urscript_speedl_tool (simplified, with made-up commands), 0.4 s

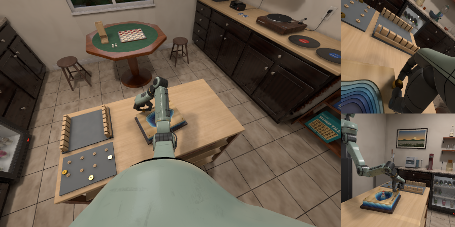R -189 718 555, -4 100 0, -100 -4 -1, 9, tips 23 36 129, 24 74 130, 8 55 76, -13 52 68. Base. Camera 796, 0 80 59, 100 0 0

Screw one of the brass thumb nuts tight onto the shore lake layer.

speedl(in_tool([0.000, -0.001, 0.025, 0.00, 0.00, 0.00]), a=5)
rq_move(255)
set_thumb([0.000, 0.000, 0.000])
set_index([0.000, 0.000, 0.000])
set_middle([0.000, 0.000, 0.000])
set_ring([0.000, 0.000, 0.000])
set_base([0.000, 0.000, 0.000])
